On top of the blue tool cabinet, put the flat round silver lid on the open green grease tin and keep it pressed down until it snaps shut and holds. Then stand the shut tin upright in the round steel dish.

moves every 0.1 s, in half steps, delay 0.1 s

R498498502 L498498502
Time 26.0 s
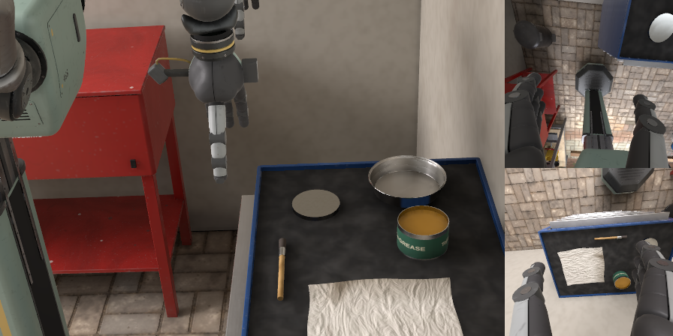C533 R478658509500600500506500600126t500425645i523574647m500574647r477574647e403586521 L482666649500600501494501400126t500576645i523426647m500426647r477426647e434586708

Ri500503499r500503499
Ri500511495r500511495
Ri500517491r500517491
Ri500521487r500521487
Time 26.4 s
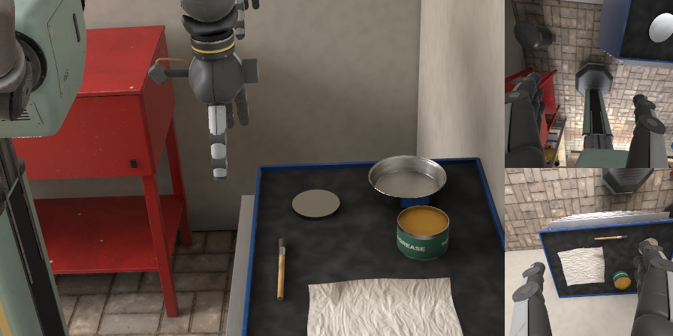C533 R478658509500600500506500600126t500425645i523580644m500574647r477580644e403586521 L482666649500600501494501400126t500576645i523426647m500426647r477426647e434586708

Ri500517489r500517489
Ri500511492r500511492
Ri500507494r500507494
hold
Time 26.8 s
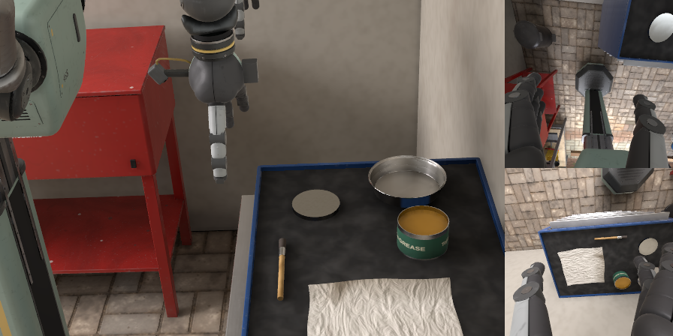C533 R478658509500600500506500600126t500424645i523599632m500574647r477599632e403586521 L482666649500600501494501400126t500576645i523426647m500426647r477426647e434586708

hold
hold
R494496499
R491496493500502498500
R489496487502504496500
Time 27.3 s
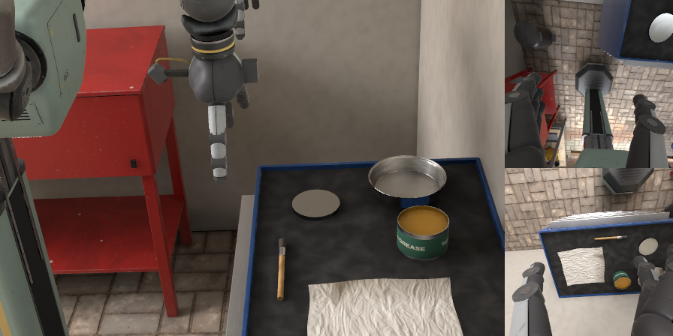C533 R478657509500600500505500600126t500424645i523602629m500574647r477602629e402586521 L482666649500600501494501400126t500576645i523426647m500426647r477426647e434586708

R486496481503504494500
R482496474503504492500
R479496468503506492500
R477498466505508492500e470510477
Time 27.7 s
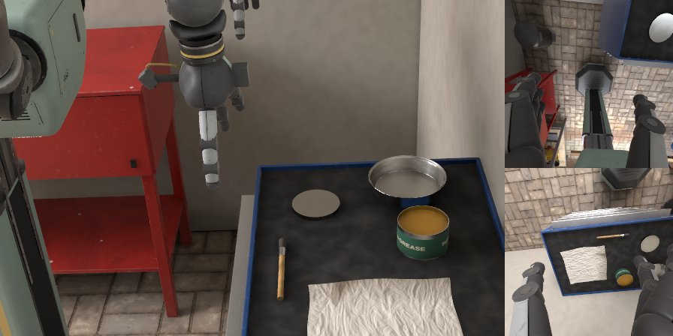C533 R476657504504600501508498600126t500424645i523602629m500574647r477602629e398588517 L482666649500600501494501400126t500576645i523426647m500426647r477426647e434586708

R475502464507508491500e464514473
R473506463507508489500e459520466
R471510461507508489500e455526464
R471514463509508487500e455532462
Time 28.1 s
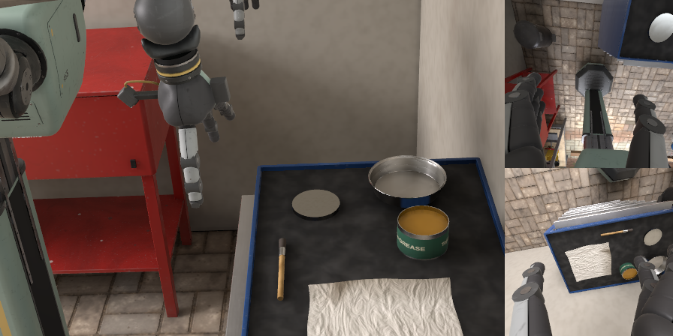C533 R471658496512599506514493599126t500424645i523602629m500574647r477602629e388591510 L482666649500600501494501400126t500576645i523426647m500426647r477426647e434586708

R473520465511506487500e453538460
R477526470511506487500e456546458
R480532476513506485500e456554456
R485538485515504485500e458560456
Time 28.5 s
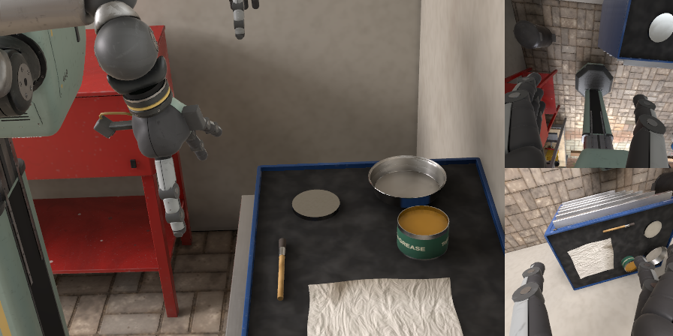C533 R466663488522597513518483597126t500424645i523602629m500574647r477602629e377599501 L482666649500600501494501400126t500576645i523426647m500426647r477426647e434586708

R493542493515502485500e466568457
R501548506516500483500e472574459
R510550517518498484500e479580462
R520552526519498486500
